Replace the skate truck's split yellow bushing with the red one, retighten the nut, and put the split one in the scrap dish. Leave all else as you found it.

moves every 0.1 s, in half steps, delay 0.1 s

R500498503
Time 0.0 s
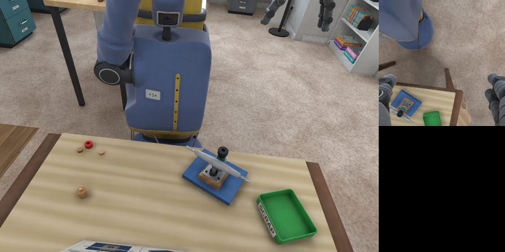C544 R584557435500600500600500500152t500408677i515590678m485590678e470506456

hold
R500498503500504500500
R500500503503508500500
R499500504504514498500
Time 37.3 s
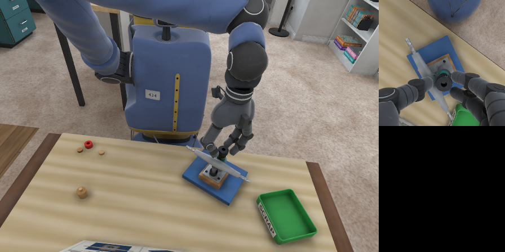C544 R530619356500600500593500536029t500473677i515525678m485525678e425529393

R503498505499600502500t500504500i500497500m500497500e501520474
R503500505499590502500t500505500i500495500m500496500e500502497
R502498504500574500500t500505500
R503498503500548500500t500505500i500495500m500496500
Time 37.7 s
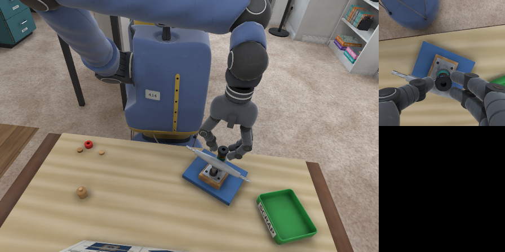C544 R531619357500600500594500467024t500476677i515523678m485523678e425532390

R502500501500524500500t500501500i500499500m500499500
R502498501500510500500t500505498i500497499m500497499
R502498501500500500500t500509496i500494498m500495498
R502498501500464500500t500511495i500493497m500493497
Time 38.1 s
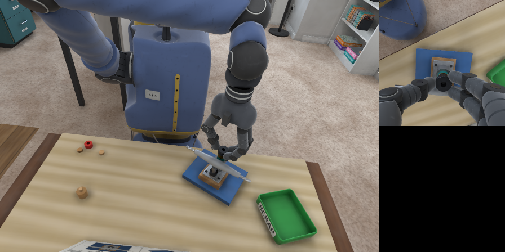C544 R531619357500600500584500445020t500478677i515520678m485521678e425533388

R501498498500426500500t500511496i500492497m500493498
R501498498500404500500e506478524
R501498498500398500500
R503496500500396500500
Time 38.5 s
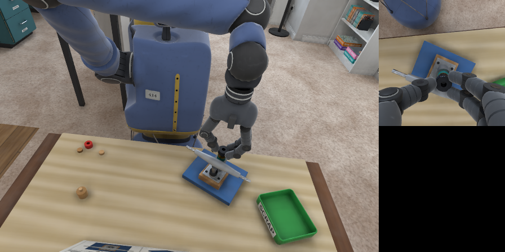C544 R530619357500600500599500486017t500480676i515520678m485519677e425530391

R504498498500398500500e508476531
R504498498500398500500
R503496500500396500500
R503496500501396498500e510474535
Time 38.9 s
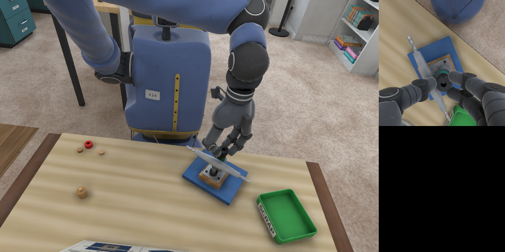C544 R531619356499600500582501557017t500480676i515520678m485519677e427525398

R503498500501394498500
R504498501498392499500
R504498501498390499500e514474541
R504498501500392500500
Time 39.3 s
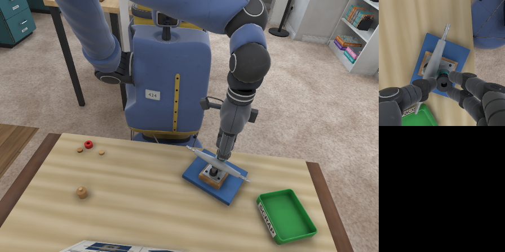C544 R531619356499600500518500598017t500480676i515520678m485520677e429519406

R505496504501392498500
R503496503501392498500e513476543
R503498503500392497500
R502496504498392499500
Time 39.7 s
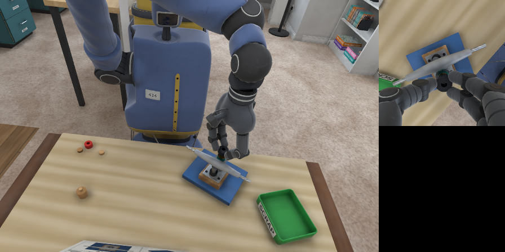C544 R532619356499600501443499582017t500480676i515520678m485520677e433514415

R502498504500392497500
R502498504501392498500e522480548
R500496503501392498500
R500498506498390499500
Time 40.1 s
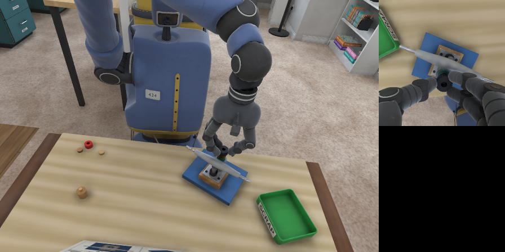C544 R532619357499600501401499517017t500480676i515520678m485520677e437509425

R499498504500392497500
R499496504501392498500
R500498503501392498500
R499498504501392498500
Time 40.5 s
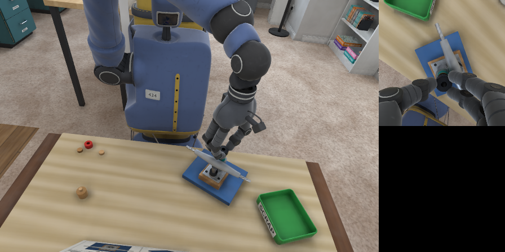C544 R532618357499600500419500441017t500480676i515520678m485520677e442506435

R497498503500392497500
R499498502500392497500
R499498502500392500500
R499496502500412500500
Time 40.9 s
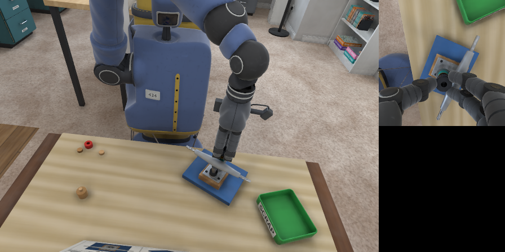C544 R531618358500600500485500401017t500480676i515520678m485520677e448504444

R500490500500452500500
R500488500
R502492501500498500500t500507498m500495499
Rt500506498i500494498m500496499
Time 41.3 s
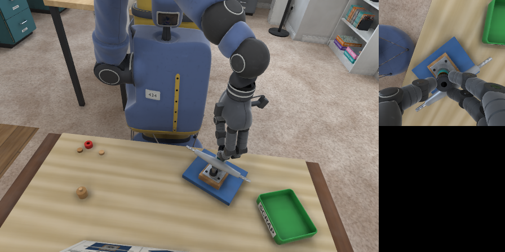C544 R531617357499600500526500403017t500480676i515520678m485520677e452503449

R500498503
hold
hold
hold
R502500501
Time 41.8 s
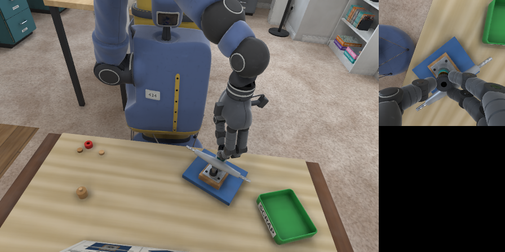C544 R531617358499600500526500403018t500480676i515520678m485520678e452503449

hold
hold
hold
R502486501e488500490
R502472501e481498489
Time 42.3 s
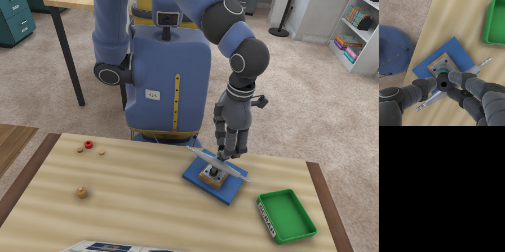C544 R531617357499600500526500403018t500480676i515520678m485520678e452503449

R500458500e478498492
R498458496498502499500
R486482477495508496500
R471512454491514492500e467502474
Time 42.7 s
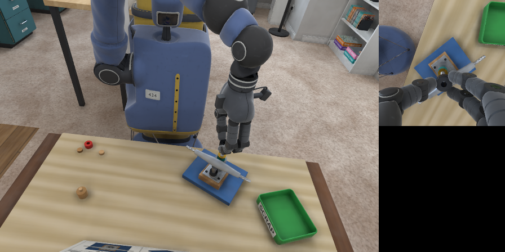C544 R531610357500600500525500403018t500480676i515520678m485520678e448503448

R458538435486528488500e437510438
R452550424486544488500e417520410
R447558420492556491500t500508497i500493498m500495498e418536384
R452560421498562496500t500509497i500492498m500494498e432552370
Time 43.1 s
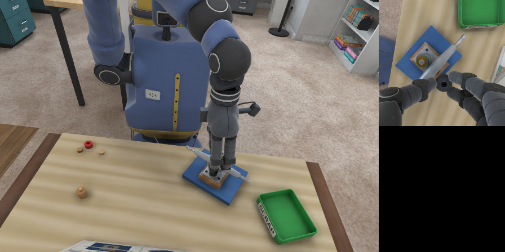C544 R523617344506599492505491401018t500480676i515520678m485520678e436505436

R459568428509556505500m500493498e474560374
R467576437518542510500
R481580460515526510500
R489576482509514508500t500508497m500495498
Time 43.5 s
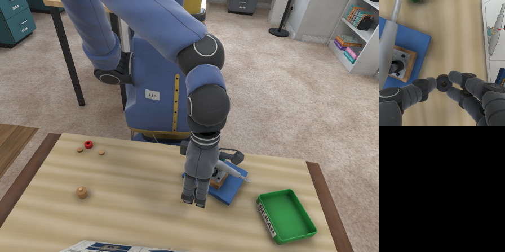C544 R513631328503600496468497405017t500480676i515520678m485519678e428516411

R495554496t500509497m500494498
R499532502t500508497m500495498
R503512503t500506498i500494498
Rm500496499
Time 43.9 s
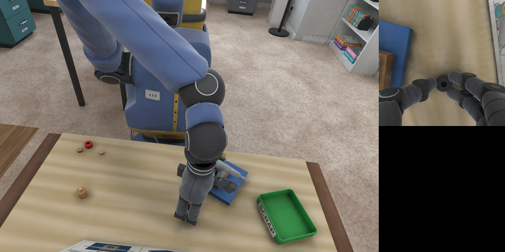C544 R511644326500600501462500408017t500480676i515520678m485519678e431521404

Rt500507498i500493498
Rt500508497m500495498
R502498501t500510497i500492498m500494498
Ri500492497
hold
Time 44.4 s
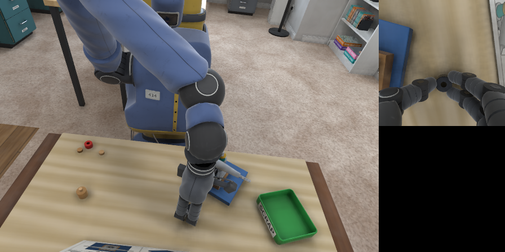C544 R511644326500600500462500407017t500480676i515520678m485519677e431521404

hold
R502498501
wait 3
Rt500509496
R503500503t500504498i500496499m500497499
R503502503t500499500i500501500m500501500
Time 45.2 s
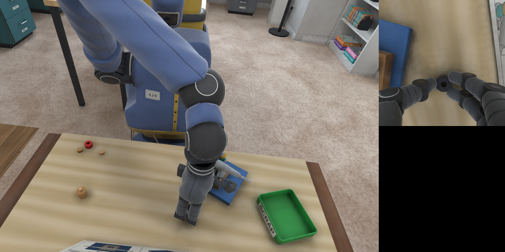C544 R511644326500600500462500407017t500480676i515520678m485519677e431521404

Rt500498500i500502500m500502500
R503500503t500497500i500503500m500503500
R503490503t500496500i500504500m500504500
R502476501i500502500m500502500
